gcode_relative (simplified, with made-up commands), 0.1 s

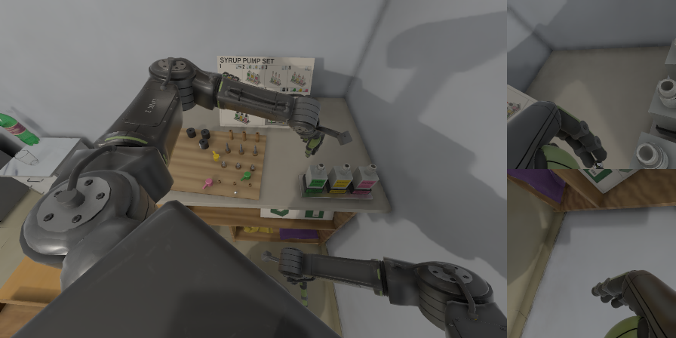R 240 -76 686, -36 -56 -75, 91 -4 -40, 96, tips 15 -12 123, 21 106 124, 4 106 125, -13 107 122, -28 104 102. L 529 151 953, -4 -1 -100, -100 3 4, 5, tips 15 -36 124, 24 -55 125, 7 -56 125, -10 -41 62, -21 -40 56. Base. Head 37 53. Camera 81 47 1420, 47 36 -80, 61 -79 0

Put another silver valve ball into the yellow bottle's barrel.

T2 G91 G1 X8.1 Y-26.0 Z9.7 A-0.1 B-0.4 C0.1 S0.0
